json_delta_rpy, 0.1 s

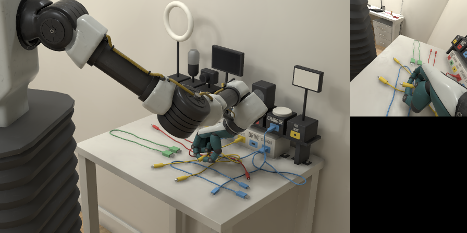R 307 -448 30, -30 19 -93, 56 83 0, 1, tips 18 34 106, 19 54 108, 7 45 63, -10 43 56, -22 42 51. Base. Camera -1090 -732 809, 88 23 -41, 26 -97 1

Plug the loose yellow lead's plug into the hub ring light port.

{"arm": {"position": {"x": 3.2, "y": 0.6, "z": 0.8}, "rotation": {"roll": -0.2, "pitch": 0.0, "yaw": -3.4}, "grip": 0.00}}
